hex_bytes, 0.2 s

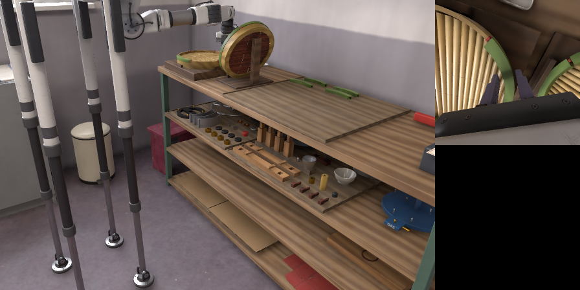R 57 447 2020, 0 100 1, 91 1 -42, 32. Base. Camera 1365, 1 44 90, 100 -2 0

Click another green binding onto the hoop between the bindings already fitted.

7F47F1724800800800B6A800800800
